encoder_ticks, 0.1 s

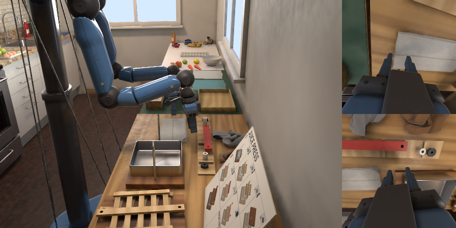R joints 5 3 105 0 -101 -6, 478 -254 127, 13 -2 -99, 0 -100 2, 36. L joints -11 4 91 6 -94 1, 450 123 48, -2 -10 -99, -17 -98 11, 37. Torso joints 799. Base. Camera 232 -1426 709, 12 91 -40, 99 -14 -3
2108,2082,3247,2043,904,1985,36,1928,2090,3078,2117,979,2060,37,799,0,0,2048

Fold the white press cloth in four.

2109,2082,3247,2043,904,1985,36,1926,2090,3035,2117,1024,2057,37,799,0,0,2048
